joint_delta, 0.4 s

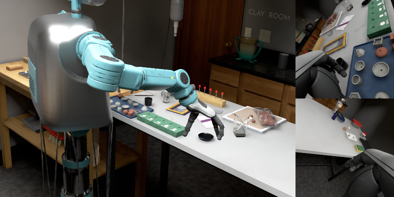R joints 77 108 -92 127 53 -52 58, 324 -504 222, 0 1 -100, 91 -42 0, 96, tips 15 -12 123, 21 106 124, 4 106 125. L joints 72 81 -109 108 70 -19 5, 375 367 80, -1 0 -100, -86 52 1, 35, tips 15 -12 124, 16 -81 126, 7 -44 75. Torso joints 570. Base. Camera -394 -1588 829, 39 85 -35, 91 -41 4

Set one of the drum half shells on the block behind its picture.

R500500500500500501500500 L460431530464366495665488t500492500i500510500m500500500 B500500500
